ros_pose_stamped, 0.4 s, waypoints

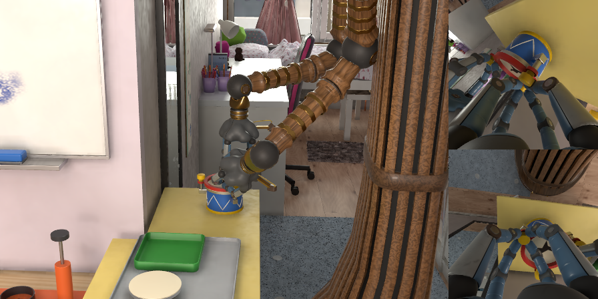R 387 -154 113, 0 -1 -100, 56 83 -1, 19, tips 0 -19 177, 21 -2 178, -1 20 177, -18 -2 177. L 420 -26 120, 48 -68 -56, -32 46 -83, 12, tips 0 16 178, 16 0 179, 0 -16 179, -16 0 179. Camera 208 1738 829, 11 -94 -32, -99 -12 0
right_pose: {position: {x: 0.3871, y: -0.1538, z: 0.1134}, orientation: {x: 0.295, y: 0.955, z: -0.005, w: 0.000}}
right_gripper: {position: 0.0195}
right_thumb: {thumb_x: 0.0000, thumb_y: -0.0190, thumb_z: 0.1771}
right_index: {index_x: 0.0214, index_y: -0.0019, index_z: 0.1779}
right_middle: {middle_x: -0.0008, middle_y: 0.0201, middle_z: 0.1771}
right_ring: {ring_x: -0.0177, ring_y: -0.0015, ring_z: 0.1768}
left_pose: {position: {x: 0.4197, y: -0.0261, z: 0.1201}, orientation: {x: -0.264, y: 0.843, z: -0.447, w: 0.142}}
left_gripper: {position: 0.0119}
left_thumb: {thumb_x: 0.0000, thumb_y: 0.0157, thumb_z: 0.1785}
left_index: {index_x: 0.0157, index_y: 0.0002, index_z: 0.1788}
left_middle: {middle_x: 0.0000, middle_y: -0.0158, middle_z: 0.1790}
left_ring: {ring_x: -0.0157, ring_y: 0.0002, ring_z: 0.1788}

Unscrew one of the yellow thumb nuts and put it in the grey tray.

right_pose: {position: {x: 0.3874, y: -0.1509, z: 0.1133}, orientation: {x: -0.151, y: 0.989, z: -0.001, w: 0.001}}
right_gripper: {position: 0.0048}
right_thumb: {thumb_x: 0.0000, thumb_y: -0.0055, thumb_z: 0.1694}
right_index: {index_x: -0.0017, index_y: -0.0008, index_z: 0.1639}
right_middle: {middle_x: 0.0039, middle_y: -0.0027, middle_z: 0.1634}
right_ring: {ring_x: 0.0023, ring_y: 0.0010, ring_z: 0.1637}
left_pose: {position: {x: 0.4196, y: -0.0271, z: 0.1181}, orientation: {x: -0.266, y: 0.842, z: -0.448, w: 0.141}}
left_gripper: {position: 0.0190}
left_thumb: {thumb_x: 0.0000, thumb_y: 0.0218, thumb_z: 0.1815}
left_index: {index_x: 0.0156, index_y: -0.0005, index_z: 0.1784}
left_middle: {middle_x: 0.0000, middle_y: -0.0162, middle_z: 0.1790}
left_ring: {ring_x: -0.0156, ring_y: -0.0004, ring_z: 0.1784}
